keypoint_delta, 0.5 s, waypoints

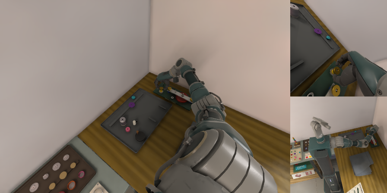R 111 625 638, 0 100 1, -94 0 34, 29, tips 16 25 124, 23 69 125, 6 69 125, -10 40 66, -22 39 59. Base. Head -46 48. Camera 682, 0 75 67, 100 0 0

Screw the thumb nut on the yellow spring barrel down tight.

R501501500494501506501500494t499499501i500493500m500495500r500500500l501500501 B500500500
